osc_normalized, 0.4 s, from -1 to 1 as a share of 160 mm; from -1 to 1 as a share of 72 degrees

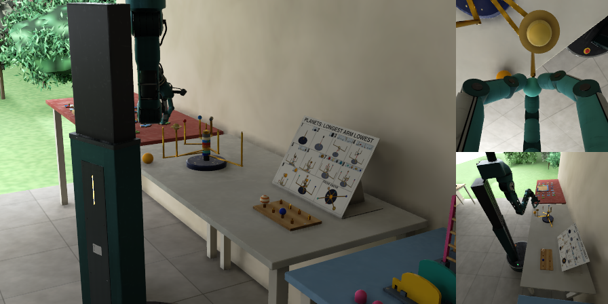R 374 246 224, 0 0 -100, -100 1 0, 16, tips 0 -16 151, 14 8 151, -14 8 151. Base. Camera -1252 -1479 769, 73 62 -28, 65 -76 0

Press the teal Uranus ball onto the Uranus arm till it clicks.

[0.001, -0.002, -0.102, -0.002, 0.001, 0.000, 0.98, 0.000, 0.000, 0.000, 0.000, 0.000, 0.000, -0.001, -0.006, 0.001, 0.000, 0.000, 0.000]
